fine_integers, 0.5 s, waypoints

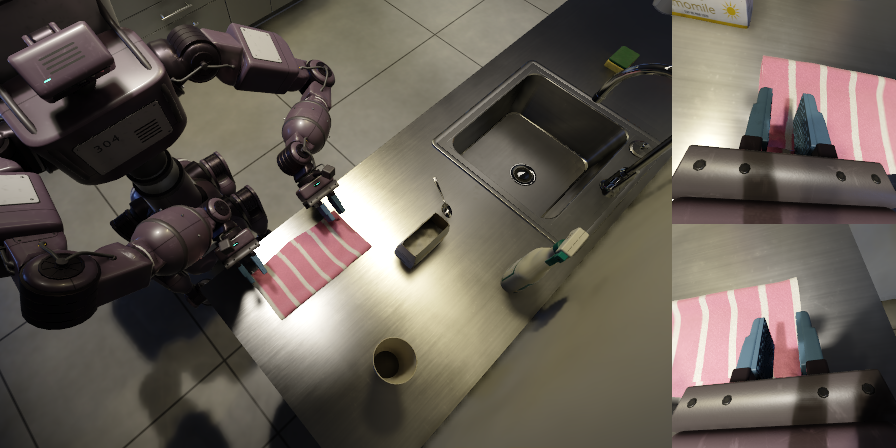R 570 30 69, 90 -4 -44, -4 -100 1, 25. L 577 280 71, 90 -2 -43, -2 -100 0, 24. Camera 886 -2 925, -30 28 -91, 67 74 0
57011,3040,6918,26403,-418,16526,2478,57701,27957,7106,26491,-183,16671,2418

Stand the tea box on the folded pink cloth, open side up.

56763,2912,7548,27868,-490,14107,28,57365,28019,7777,27952,-213,14204,0
